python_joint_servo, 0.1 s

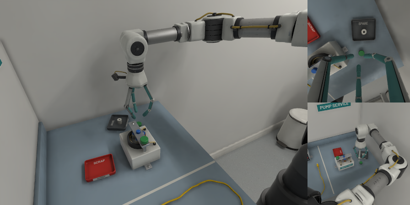R joints 81 24 -86 71 -98 87 -32, 605 -53 84, 1 0 -100, -20 -98 0, 37, tips 0 -25 200, 22 13 199, -22 12 200. Torso joints 443. Base. Camera 296 476 550, 34 -76 -56, -91 -41 0
arm.servo_j([1.419, 0.425, -1.503, 1.244, -1.717, 1.523, -0.550])
arm.gripper.move(0.037)
arm.move_thumb(0.000, -0.025, 0.200)
arm.move_index(0.022, 0.013, 0.199)
arm.move_middle(-0.022, 0.012, 0.200)
torso.move(0.443)
base.move(0.000, 0.000, 0.000)

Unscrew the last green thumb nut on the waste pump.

arm.servo_j([1.466, 0.393, -1.477, 1.312, -1.690, 1.594, -0.254])
